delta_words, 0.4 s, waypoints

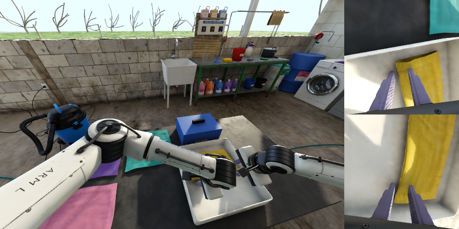R 288 542 279, -8 93 36, -20 -37 91, 30. L 112 543 240, -8 93 36, -20 -37 91, 30. Base. Head 0 37. Camera 574, 0 61 80, 100 0 0

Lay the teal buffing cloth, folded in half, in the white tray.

R right 1 up 11 near 3 tipaway 0 L right 1 up 11 near 2 tipaway 0 B500500500 E496500
